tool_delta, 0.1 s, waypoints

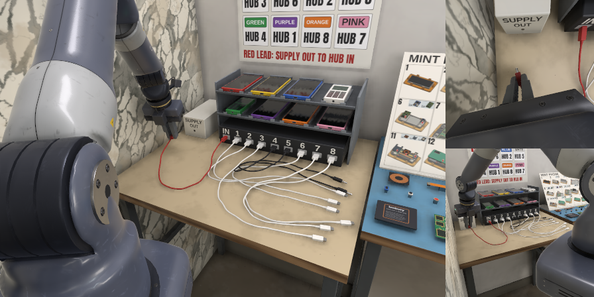R -187 406 836, 8 95 29, 97 -1 -23, 10. Base. Camera 471, -3 49 87, 100 7 0

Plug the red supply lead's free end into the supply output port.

R539517532492501523490 B500499500
